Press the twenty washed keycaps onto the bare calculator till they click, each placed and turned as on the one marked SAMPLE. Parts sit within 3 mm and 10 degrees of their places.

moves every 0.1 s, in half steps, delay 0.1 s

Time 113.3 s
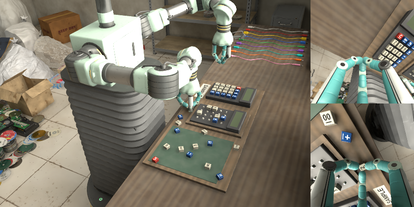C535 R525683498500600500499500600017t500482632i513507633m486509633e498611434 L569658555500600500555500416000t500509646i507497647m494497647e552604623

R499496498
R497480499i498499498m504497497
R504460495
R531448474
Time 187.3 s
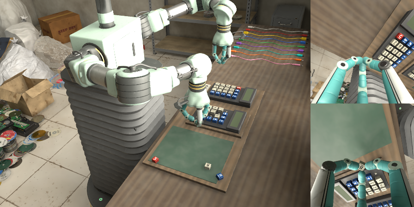C535 R533673465500600499502501600017t500483632i514508632m486507633e482601418 L569658555500600501555500416000t500509647i506497647m493497647e552604623

R619502588501580497500
R613498582501576497500
R580498559501556497500
R542498532
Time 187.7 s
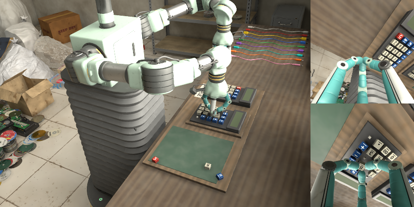C535 R552674478500600500542500591017t500483632i514508632m486507633e497605434 L569658555500600501555500416000t500509647i506497647m493497647e552604623

hold
hold
R497498499
R497498499500500500500
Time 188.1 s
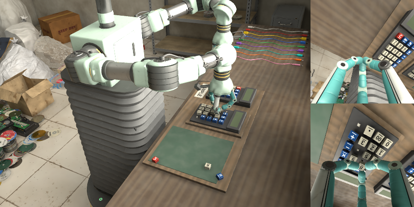C535 R553674479501600500547500588017t500483632i514508632m486507633e498605436 L569658555500600501554500416000t500509647i506497647m493497647e552604623

hold
hold
hold
hold
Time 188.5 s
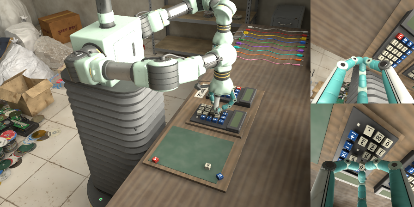C535 R553674479500600500547500588017t500483632i514508632m486507633e498605436 L569658555500600501555500416000t500509647i506497647m493497647e552604623

hold
hold
hold
R495498498
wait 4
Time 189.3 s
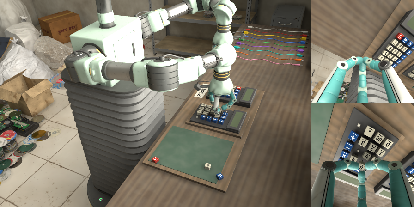C535 R553674479500600500547500588017t500483632i514508632m486507633e498605436 L569658555500600501555500416000t500509647i506497647m493497647e552604623

R497504499500502500500
R497512499
R498518501
R498518501500502500500t500502499i496498498m504499498
R497512499t500501499i499499499m501499499
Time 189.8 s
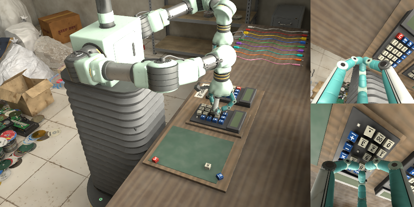C535 R553676479500600500548500588017t500483632i514508633m486507633e498607436 L569658555500600501555500416000t500509647i506497647m493497647e552604623

Rt500499500i501500500m499500500
Rt500498500i502501500m498501500
R497498499t500496500i503502500m497502500
Ri503502500m496503500
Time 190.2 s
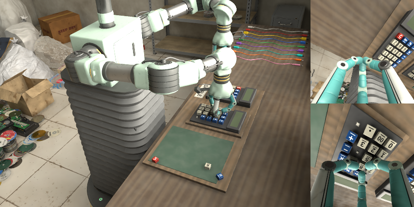C535 R553677479500600500548500588019t500482632i515508632m485507633e498608436 L569658555500600501555500416000t500509647i506497647m493497647e552604623

Ri502502500
hold
hold
hold
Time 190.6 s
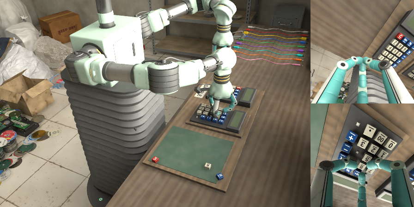C535 R553677479500600500548500588026t500479632i518510633m482510633e498608436 L569658555500600500555500416000t500509647i506497647m493497647e552604623

R497486499
R495476496502500499500
R489476476
R479486450
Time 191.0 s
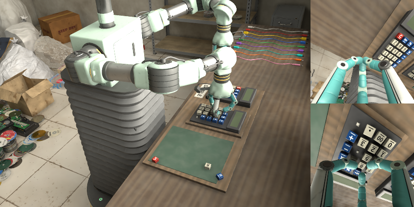C535 R553676479500600500548500588026t500479632i518510633m481510633e498606435 L569658555500600500555500416000t500509647i506497647m493497647e552604623

R471496418
R463502395
R461502382
R458502377500498500500
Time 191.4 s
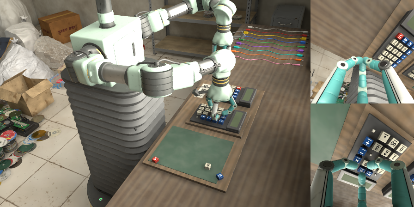C535 R549675466500600500548499588026t500479632i518510633m481510633e490606425 L569658555500600500555500416000t500509647i506497647m493497647e552604623

R458500377
R455500376
R455500376
R457500375
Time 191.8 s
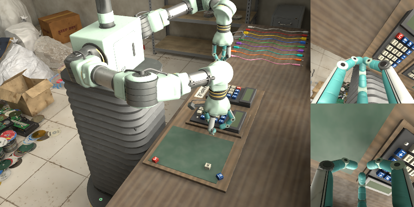C535 R543676446500600501547499588026t500479632i518510633m481510633e478606414 L569658555500600500555500416000t500509647i506497647m493497647e552604623

R457502375
R457504375
R457508375
R459508383500498500500
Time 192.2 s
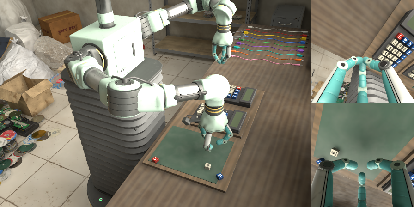C535 R536677423500600501547499588026t500479632i518510633m481510633e467606406 L569658555500600500555500416000t500509647i506497647m493497647e552604623

R470508416
R481506453
R491502484498500501500
hold
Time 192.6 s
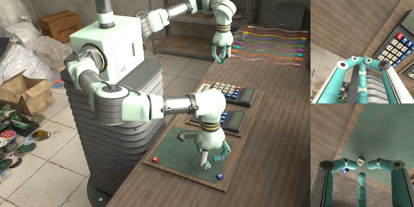C535 R532678413500600501547499588026t500479632i518510633m481510633e462607403 L569658555500600501555500416000t500509647i506497647m493497647e552604623

hold
hold
R498498501
hold
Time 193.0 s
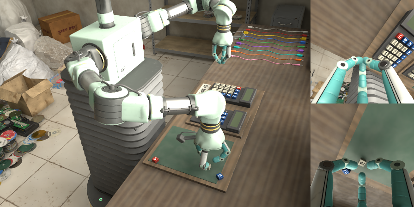C535 R532678413500600500547500588026t500479632i518510633m481510633e463607403 L569658555500600501555500416000t500509647i506497647m493497647e552604623

hold
hold
hold
R499498503
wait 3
R496508502
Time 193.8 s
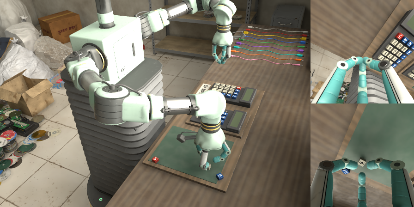C535 R532678413500600500547500588026t500479632i518510633m481510633e463607403 L569658555500600501555500416000t500509647i506497647m493497647e552604623

R496518502500498500500
R495522503
R496522502t500505501i496498500m504498500
Rm505498500
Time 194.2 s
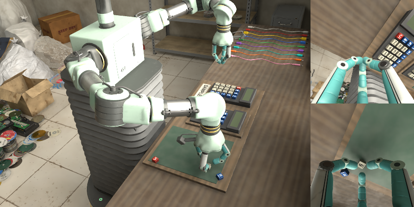C535 R532682413500600500546500589025t500480632i517510633m482510633e463609403 L569658555500600501555500416000t500509647i506497647m493497647e552604623

R498506501t500505500i496498500
Rt500505500i496497500m505498500
Ri498499500m502499500
Rt500500499i498499498m503499498
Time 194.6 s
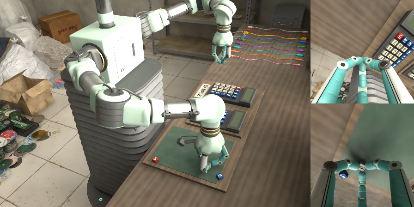C535 R532682413500600500546500589017t500486633i515508634m485509634e463610403 L569658555500600501555500416000t500509647i506497647m493497647e552604623

Rt500501497i494497495m506497495
hold
R497496499i494498496
R496486502t500502499m506498497
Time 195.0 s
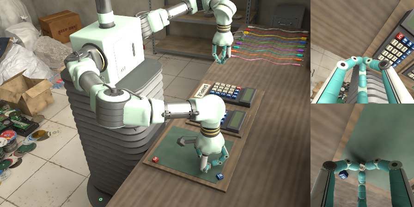C535 R532683413500600500546500589017t500485632i515508633m485508633e463610403 L569658555500600501555500416000t500509647i506497647m493497647e552604623

R498472505499496498500
R503456526499480498500
R509446554500460500500
R515452590500438500500
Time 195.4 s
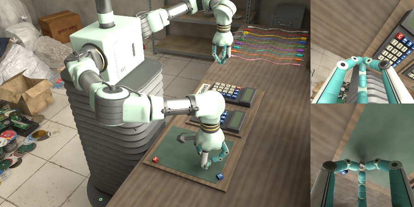C535 R533677416500600500538500592017t500485632i515508633m485508633e464606404 L569658555500600501555501416000t500509647i506497647m493497647e552604623

R519466617500420500500
R523480633500408500500
R524488640500402500500
R524494640500402500500
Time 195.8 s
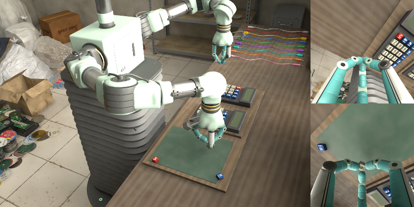C535 R537673436500600500492500600017t500485632i515508633m485508633e472602410 L569658555500600501555500416000t500509647i506497647m493497647e552604623

R522498641500402500500e575484562
R522500641500402500500
R524502640502400499500
R523500638502402499500
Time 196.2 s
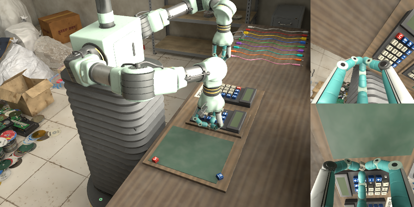C535 R541673459500600500440500580017t500485632i515508633m485508633e484600420 L569658555500600501555500416000t500509647i506497647m493497647e552604623

R522498632502406499500
R515498594500432500500
R505500552t500501500i493499496m507498496
R501500518
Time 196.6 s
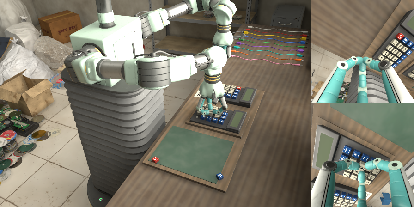C535 R544673476500600500413500548017t500485632i515508633m485508633e493599430 L569658555500600500555500416000t500509647i506497647m493497647e552604623

hold
hold
R497498499502500499500
hold
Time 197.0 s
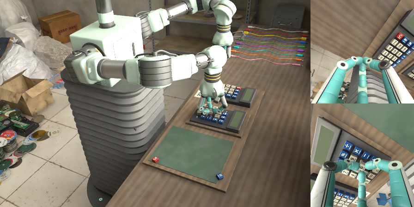C535 R544674477500600500412500547017t500485632i515508633m485508633e493599430 L569658555500600501554500416000t500509647i506497647m493497647e552604623

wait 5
R496498497
hold
hold
R496504497498496501500
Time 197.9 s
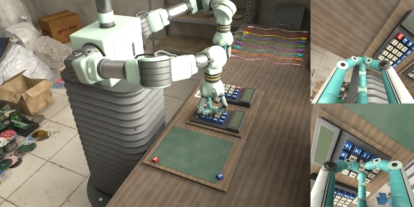C535 R544674477500600500412500547017t500485632i515508633m485508633e493599430 L569658555500600500555500416000t500509647i506497647m493497647e552604623

R498512496498494501500
R499518498498494501500
R499520498t500501500i495499497m505499497
Rt500501500i498500499m502500499
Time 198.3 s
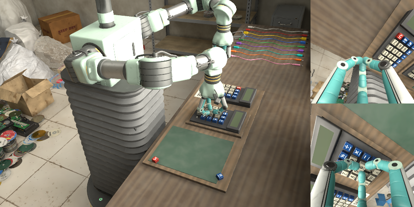C535 R544676476500600500411500545017t500485632i515508633m485508633e493600430 L569658555500600500555500416000t500509647i506497647m493497647e552604623

Rt500499500i501500500m499500500
Rt500498499i502501500m498501500
Rt500496499i504502500m496502500 Lm504502497
Rt500496500
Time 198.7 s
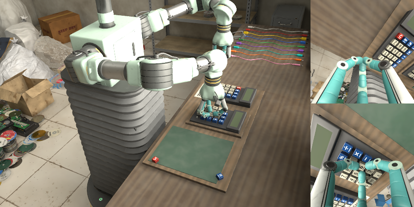C535 R544677476499600500410500545019t500483632i516508632m484508633e493601430 L569658555500600501555500416000t500509647i506497647m493497647e552604623

Rt500497500
Rm499501500
Rt500499500
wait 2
R497486499
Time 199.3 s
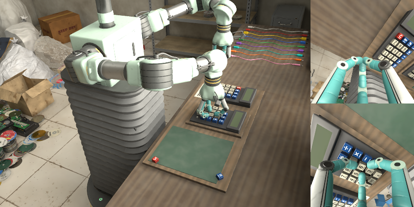C535 R544677476500600500410500545026t500479632i518510633m482510633e493601430 L569658555500600501555500416000t500508646i506497647m493497647e552604623

R497476495501500497500
R496478472
R493488445502502499500
R491498409502504499500
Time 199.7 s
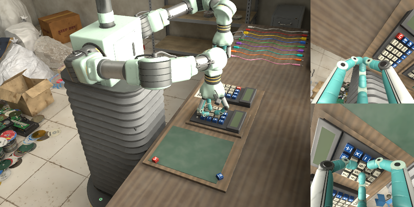C535 R544675473500600500411501545026t500479632i518510633m482510633e491599428 L569658555500600500555500416000t500508646i506497647m493497647e552604623

R490502382500506500500 Lt500497498
R491502366500508500500
R489502360500508500500
R487502359500508500500
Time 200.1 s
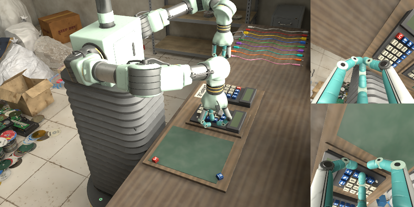C535 R543676450500600501413500548026t500479632i518510633m482510633e483600419 L569658555500600501555500416000t500509646i506497647m493497647e552604623

R487500359500508500500
R488500358500508500500
R489500360500508500500
R489504360500508500500
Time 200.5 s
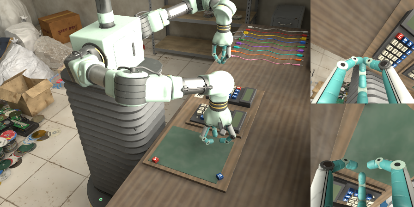C535 R542676427500600501415500552026t500479632i518510633m482510633e475601412 L569658555500600500555500416000t500509646i506497647m493497647e552604623

R489506360498508501500
R489508358497508499500
R489508367497508499500
R490508403
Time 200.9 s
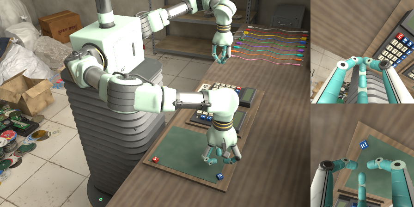C535 R541678405500600500417500556026t500479632i518510633m482510633e471604409 L569658555500600501555500416000t500509646i506497647m493497647e552604623

R494504447
hold
hold
hold
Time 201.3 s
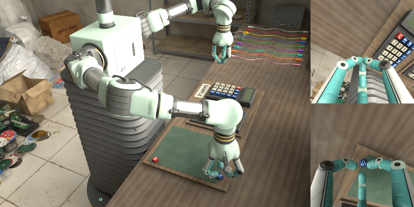C535 R540678401500600500418500557026t500479632i518510633m482510633e471605408 L569658555500600501555500416000t500509646i506497647m493497647e552604623

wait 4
R497498504
hold
R497498504
hold
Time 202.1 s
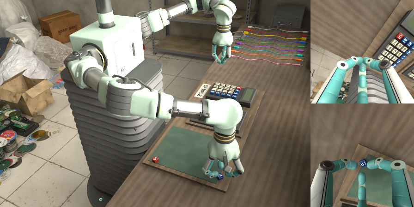C535 R540678401500600500418500557026t500479632i518510633m482510633e471605408 L569658555500600501555500416000t500509646i506497647m493497647e552604623

hold
R497508504505502509500
R497518504510502518500
R498524505512502521500
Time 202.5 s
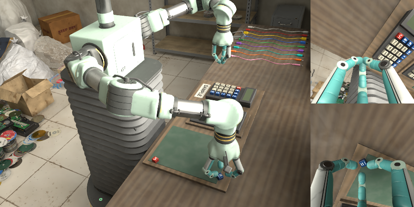C535 R540680401495600503418494557026t500479632i518510633m482510633e473606410 L569658555500600501555500416000t500509646i506497647m493497647e552604623

R499522503510502518500
R499514503
R496506502503500505500
hold
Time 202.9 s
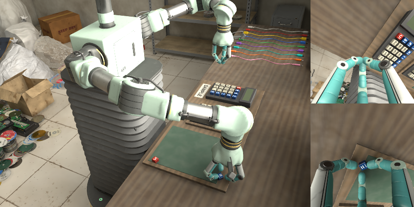C535 R540683402488599506419487557026t500479632i518510633m482510633e479609414 L569658555500600501555501416000t500509646i506497647m493497647e552604623

R496498500t500504501i496498500m504498500
Rt500505501m505498500
Ri496498500m505498500
Rt500502500i495498500m505497500
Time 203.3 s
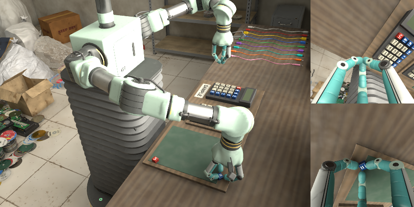C535 R540683402488599506419487557019t500483633i516509633m485509633e479610414 L569658555500600501555500416000t500509646i506497647m493497647e552604623

Rt500499500i500500499m505497500
Rt500500499i499499499m501499499
Rt500503498i496497497m504498497
Rt500504497i494497497m504498496
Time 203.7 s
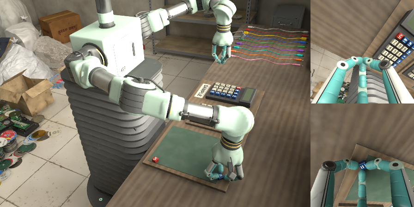C535 R540683402488599506419487557017t500483633i516509633m487507633e479609414 L569658555500600501555500416000t500509646i506497647m493497647e552604623

R496498500t500503498i496498498m502499498
R496488500497500495500i496497498
R494474506494502489500
R492456527490510482500i497497498
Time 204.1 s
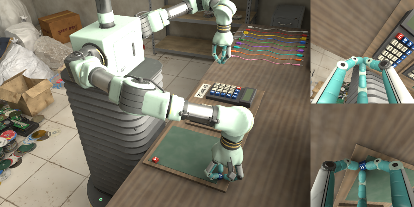C535 R540682402490599505419489558017t500483632i515509633m487507632e478608413 L569658555500600501555501416000t500509646i506497647m493497647e552604623

R489444559488520479500
R485450593491532484500t500502499
R483464619495540491500
R482480633498546496500
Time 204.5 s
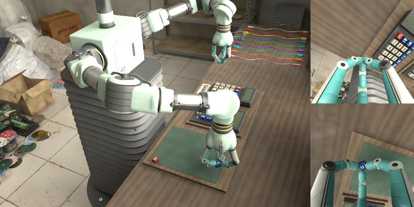C535 R538674416500600500430500571017t500483633i515509633m487507632e470601408 L569658555500600501555500416000t500509646i506497647m493497647e552604623

R483488639500550500500
R481492640502550499500
R481494640502552499500t500503499i496497497m503498498
R481496640502550499500i496496497
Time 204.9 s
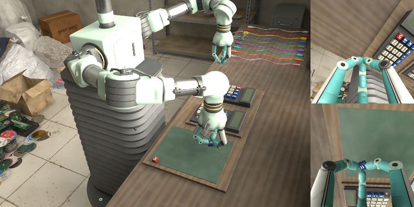C535 R536673436500600500449500586017t500483633i515509633m488507632e472600410 L569658555500600501555501416000t500509646i506497647m493497647e552604623

R481500640501552502500i495496497
R481502640501550502500t500503498
R481504640501552502500m503497498e561506549
R481500640502550499500
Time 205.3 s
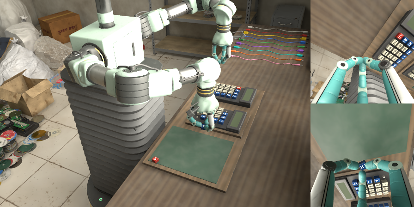C535 R533674462500600500478500598017t500483633i515508633m487507632e479600416 L569658555500600501555500416000t500509646i506497647m493497647e552604623

R482496633502548499500
R484496595502536499500
R489500551
Ri496497497m502498498
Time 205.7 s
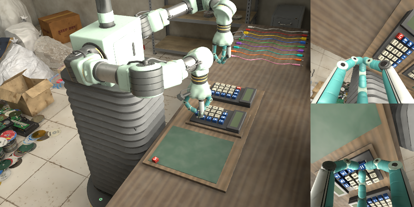C535 R532673476500600500496500600017t500483633i515508633m487507632e487601423 L569658555500600500555500416000t500509646i506497647m493497647e552604623

Ri497498498m502499499
R497498499
hold
Rm501498499
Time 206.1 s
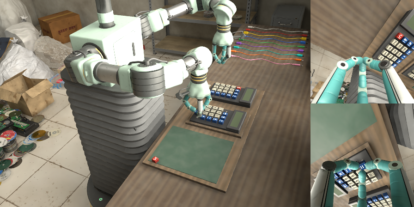C535 R531674477500600501497499600017t500483633i515508633m487507633e487601423 L569658555500600501555500416000t500509646i506497647m493497647e552604623

hold
hold
hold
hold
hold
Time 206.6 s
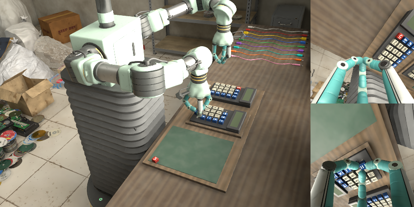C535 R532674477500600501497499600017t500483633i515508633m487507633e487601423 L569658555500600500555500416000t500509646i506497647m493497647e552604623

R496498497
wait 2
R496506497498494501500
R499514498498492501500
R499518498498490501500
R497518499t500502499i498498498m501499499
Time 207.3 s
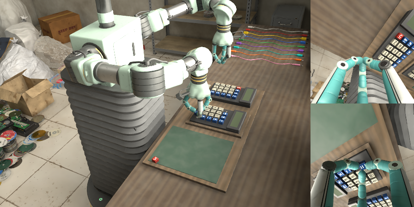C535 R532676476500600500494500600017t500483633i515508633m487507633e488602423 L569658555500600500555500416000t500509646i506497647m493497647e552604623

R497512499t500501500i499499500
Rt500499500i501500500m499500500
Rt500498500i502501500m498501500
Rt500496500i503502500m496502500
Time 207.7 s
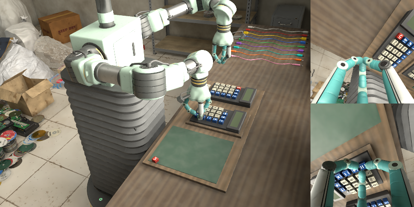C535 R532677476500600500492500600017t500483633i515508633m487507632e488603423 L569658555500600501555500416000t500509646i506497647m493497647e552604623

Ri503502500m495503500
hold
Ri501501500
hold
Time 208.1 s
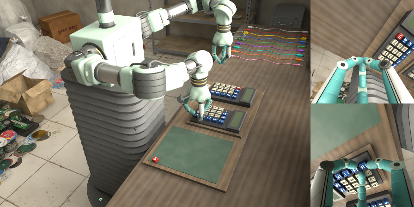C535 R532677476500600500492500600026t500479633i518510633m482510633e488603423 L569658555500600501555500416000t500509646i506497647m493497647e552604623

hold
R497486499
R494478497
R481478481502498499500
R463488461502494499500
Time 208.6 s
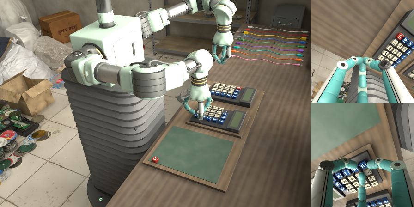C535 R531676476500600500492500600026t500479633i518510633m482510633e487602423 L569658555500600500555500416000t500509646i506497647m493497647e552604623

R444496435500492500500
R429500416500490500500
R419502405500488500500
R414502401500488500500
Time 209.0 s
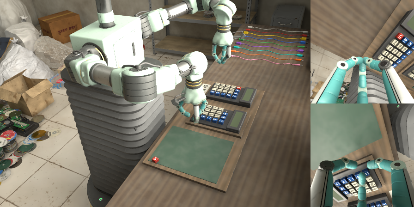C535 R523675466500600500488500599026t500479633i518510633m482510633e475601412 L569658555500600500555500416000t500509646i506497647m493497647e552604623

R412502402500488500500
R412498402500488500500
R414498401500488500500
R414500401500488500500e379498454
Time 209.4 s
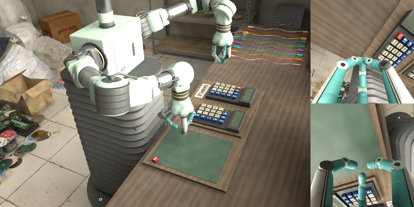C535 R508675448501600500480500598026t500479633i518510633m482510633e456601401 L569658555500600500555500416000t500509646i506497647m493497647e552604623

R414504401498488501500
R414506401498486501500
R414508401498486501500
R417508406500488500500
